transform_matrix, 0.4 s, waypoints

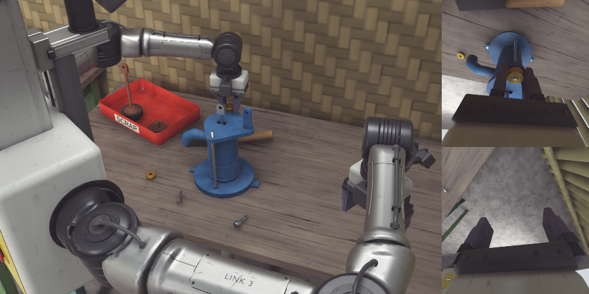R 461 -401 357, 0 0 -100, 0 -100 0, 94. L 623 216 215, 0 0 -100, 60 -80 0, 29. Base. Camera -169 -809 1083, 47 63 -62, 79 -62 -4
right matrix: 1.000 0.001 0.000 0.461 0.001 -1.000 -0.001 -0.401 0.000 0.001 -1.000 0.357; gripper: 0.094
left matrix: 0.798 0.603 0.003 0.623 0.603 -0.798 0.003 0.216 0.004 -0.001 -1.000 0.215; gripper: 0.029
base: 0.000 0.000 0.000

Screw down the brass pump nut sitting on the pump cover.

left matrix: 0.953 -0.302 0.004 0.623 -0.302 -0.953 0.000 0.216 0.004 -0.001 -1.000 0.215; gripper: 0.019
